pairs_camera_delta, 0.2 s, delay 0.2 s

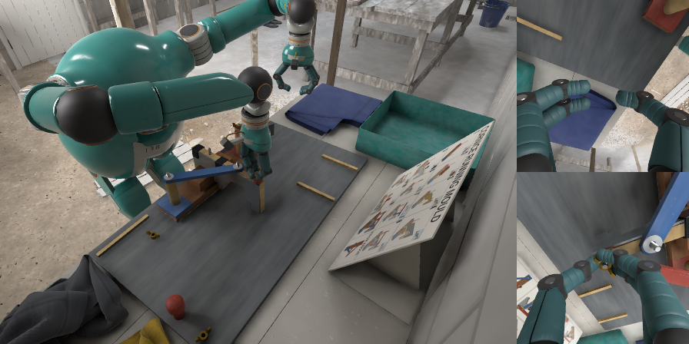R -5 3 794, 1 75 67, -54 -56 63, 4, tips 0 -12 145, 12 1 142, -12 18 147. L 112 -244 980, 1 75 67, -96 -18 21, 28, tips 0 24 129, 12 -22 131, -12 -22 131. Base. Camera 686, -2 -74 -67

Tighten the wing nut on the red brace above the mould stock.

R: position x=+3 y=-2 z=+2 rotation rx=+0.0 ry=-11.2 rz=-10.5 grip=-4 thumb thumb_x=+0 thumb_y=+16 thumb_z=-7 index index_x=+0 index_y=-1 index_z=-1 middle middle_x=+0 middle_y=-21 middle_z=-8 | L: position x=+0 y=+0 z=+0 grip=+1 thumb thumb_x=+0 thumb_y=+0 thumb_z=+0 index index_x=+0 index_y=+0 index_z=+0 middle middle_x=+0 middle_y=+0 middle_z=+0 | base forward=+0 left=+0 turn_left=+0.0
